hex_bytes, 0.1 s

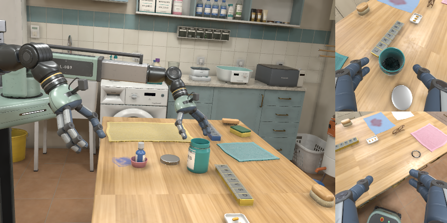R -168 290 767, 61 77 -21, -32 0 -95, 79, tips 0 -49 145, 12 47 146, -12 48 147. L 135 386 1162, 40 77 -50, -78 0 -62, 96, tips 0 57 145, 12 -56 147, -12 -56 147. Camera 522, 2 26 97, 100 -8 0

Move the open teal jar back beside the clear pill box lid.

8008008008008008005EC8008008008008008008008008008497F670C8008008003C9800800800800800800800800800
